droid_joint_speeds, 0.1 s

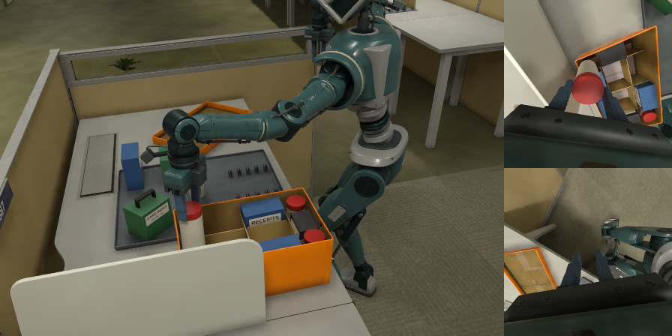R joints 129 76 -105 140 -67 98 -26, 274 -267 319, 1 0 -100, -100 0 -1, 26. L joints 107 90 -72 33 -121 106 -57, 187 809 310, 1 3 -100, 9 -100 -3, 54. Torso joints 398. Base. Camera -359 1485 949, 41 -74 -53, -89 -46 -4

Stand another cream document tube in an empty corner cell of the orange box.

[0.01, 0.01, 0.01, 0.02, 0.01, 0.01, 0.01, 0.77, -0.41, 0.23, -0.30, 0.29, 0.69, -0.26, 0.22, 0.55, 0.000, 0.000, 0.000, 0.00]
